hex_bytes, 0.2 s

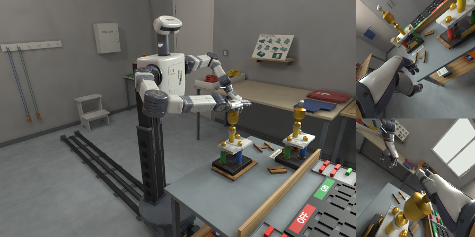R 300 479 1166, 35 88 30, 65 -47 61, 30, tips 56 104 74, 27 143 97, 4 154 102, -18 145 97, -40 123 85. L 369 572 1475, 0 100 0, -68 1 73, 35, tips 15 -22 124, 24 -72 125, 6 -72 126, -10 -40 66, -21 -39 60. Base. Camera 775, -1 38 92, 100 3 0

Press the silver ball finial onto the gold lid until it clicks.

7FE8087EA800800800AF3800800800800800800800800800800800800800800800800800800800800800A24800800800800800800800800800800800800800800800800800800
